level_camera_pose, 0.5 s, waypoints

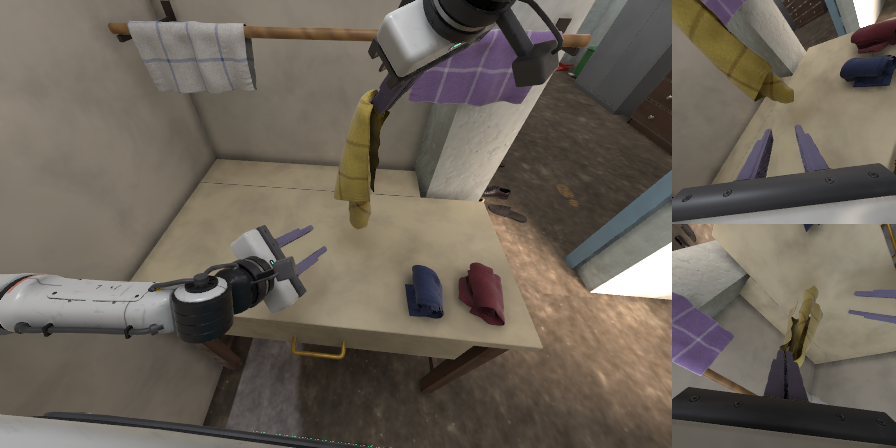R 75 168 401, -19 75 63, -83 22 -51, 2. L -48 420 321, 42 49 76, 54 54 -65, 41. Base. Head 6 49. Camera 1358, 0 75 66, 100 0 0
R519542350481575563417522449002 L488605330542549576554554435041 B500500500 E500500

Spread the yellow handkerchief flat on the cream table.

R517541353481576562404498473005 L493601330548537579573533440041
